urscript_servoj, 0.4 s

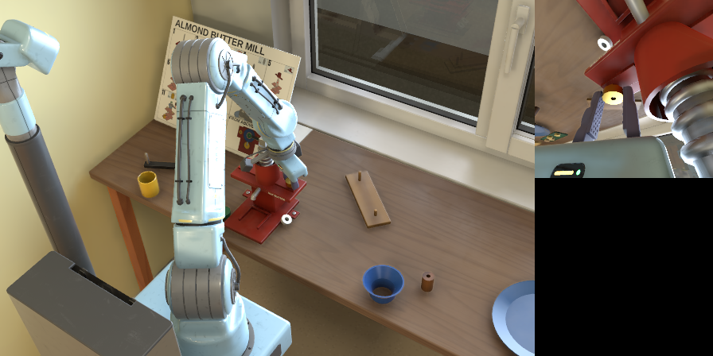R joints -33 38 -21 115 13 28 17, 520 130 126, 11 -5 -99, 42 91 0, 28. Torso joints 498. Camera -475 -620 1295, 56 46 -68, 58 -81 -7
servoj([-0.5826, 0.6678, -0.3681, 2.0079, 0.2291, 0.4953, 0.2940])
rq_move(158)
set_torso([0.498])

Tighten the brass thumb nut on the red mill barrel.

servoj([-0.4335, 0.6315, -0.1934, 2.0412, 0.1772, 0.4213, 0.0472])
rq_move(97)
